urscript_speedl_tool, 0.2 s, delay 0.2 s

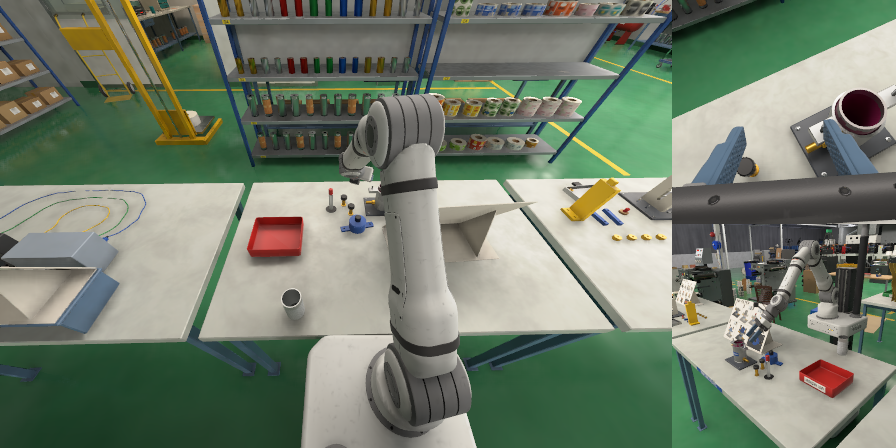R 103 558 752, 26 70 67, 93 1 -37, 72. Base. Head 0 49. Camera 1604, 0 75 66, 100 0 0

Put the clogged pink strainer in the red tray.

speedl(in_tool([0.044, 0.173, 0.098, -0.18, -0.05, 0.16]), a=5)
rq_move(88)
set_base([0.000, 0.000, 0.00])
set_head([0.00, 0.00])
